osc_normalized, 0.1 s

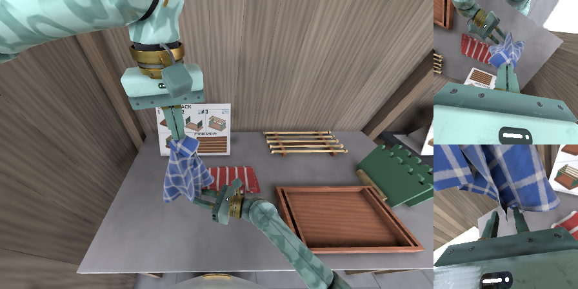R 353 65 190, 32 94 -15, 92 -34 -18, 31. L 350 80 475, 1 0 -100, -24 97 0, 2. Base. Head 0 44. Camera 117 1 664, 72 0 -69, 0 -100 0

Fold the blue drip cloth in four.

[0.000, 0.000, 0.000, 0.000, 0.000, 0.000, 0.43, 0.000, 0.000, 0.000, 0.000, 0.000, 0.000, 1.00, 0.000, 0.000, 0.000, 0.000, 0.000]
